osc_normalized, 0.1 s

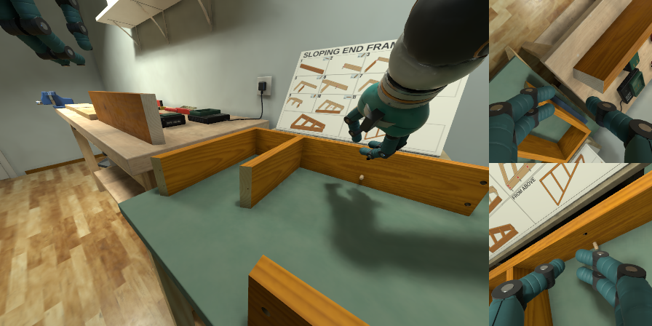R 530 -252 131, 67 -30 -68, -71 -52 -47, 12, tips 0 -15 145, 12 14 147, -12 14 146. L 516 274 295, 52 1 -85, 85 10 52, 35, tips 0 27 145, 12 -26 146, -12 -26 147. Base. Head 0 25. Camera 199 0 236, 91 0 -42, 0 -100 0

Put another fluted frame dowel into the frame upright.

[0.000, 0.002, 0.126, 0.000, 0.000, 0.000, 0.80, 0.000, 0.000, 0.000, 0.000, 0.000, 0.000, 0.000, 0.000, 0.000, 0.000, 0.000, 0.000, 0.000, 0.000, 0.000, 0.44, 0.000, 0.000, 0.000, 0.000, 0.000, 0.000, 0.000, 0.000, 0.000, 0.000, 0.000, 0.000, 0.000, 0.000]
